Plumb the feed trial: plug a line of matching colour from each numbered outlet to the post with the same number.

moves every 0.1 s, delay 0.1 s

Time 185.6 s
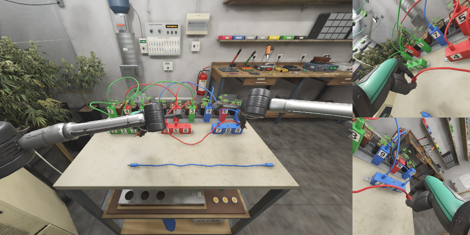C535 R572580350526596512534479592002t515535624i516558626m506545563r490542556l478542551e616524266 L463585341470595511550526417002t515465624i516442626m506455563r490457556l478458551e409548286 E500528

R509481533512511520500t502517494i503483494 L534494514515486482500t502482494i503518493e526498512
R509482532512511519500t502515495i503485495r500501499 L534494514515486482500t503479492i504521491e527501511
R508482533512511519500t502517494i503483494 L535493514515485482500t503477491i504523490e529503510
R508483533512511520500t502515494i503485494 L535494514515485481500t504474489i505525488e530505509
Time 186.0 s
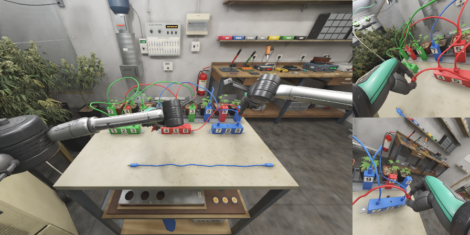C535 R575572366499596527556479580002t515535624i516558626m506545563r490543556l478542550e616525266 L479582348492595529574525438001t515465624i516442626m506455562r490457556l478458551e419547291 E500528

R508484532512511520500t502518493i502482493 L534495514515486481500t504472488i504528486e530508507
R508487531512511520500t503521492i503479491 L533497514515486482500e531510506
R507492530511511519500t503523491i504476490 L532501516515486482500t506472488
R506499529511511518500t503526489i505474488 L530507518514486483500
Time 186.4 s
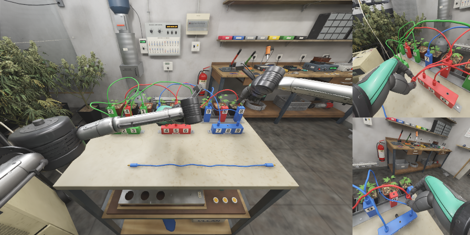C535 R577566380477587543573486567001t515535624i516558626m506545563r490543555l478542550e614526268 L494581355506587548591515460001t514464624i516442626m506455562r490457556l478458551e432550294 E500528

R505507527510510516500t504528488i506472487 L525512519513488484500
R504514523509509514500 L520516519511490486500
R503518518507507512500 L515517517509491489500
R503516514506506510500 L512515514508493491500
